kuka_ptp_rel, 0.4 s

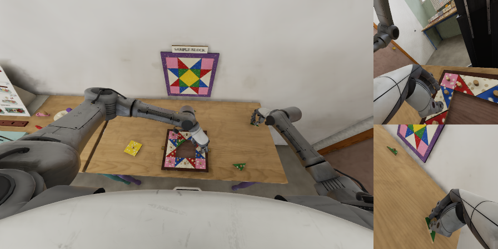R joints 10 45 -17 95 44 -53 1, 606 -433 867, 0 0 -100, 95 30 0, 4, tips 17 39 134, 26 58 136, 6 60 135, -11 45 64. L joints 62 28 -90 106 89 -48 -50, 405 -56 873, 0 1 -100, 65 76 0, 27, tips 15 -29 134, 26 -72 135, 7 -72 135, -11 -44 71. Torso joints 872. Base. Head 2 57. Camera 125 0 1557, 54 2 -84, 4 -100 0

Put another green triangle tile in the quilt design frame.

R: PTP_REL {A1 -3.96, A2 -3.81, A3 -2.97, A4 11.89, A5 -9.31, A6 -4.98, A7 6.97}
R: GRIP(0.0)
R: SET_thumb({thumb_x 0.0, thumb_y 1.2, thumb_z -0.2})
R: SET_index({index_x -1.1, index_y -0.7, index_z -0.9})
R: SET_middle({middle_x 0.1, middle_y -1.1, middle_z -0.4})
R: SET_ring({ring_x 0.0, ring_y 1.3, ring_z -2.2})
L: PTP_REL {A1 -0.28, A2 2.24, A3 1.60, A4 -3.26, A5 -1.42, A6 4.25, A7 7.32}
L: GRIP(27.5)
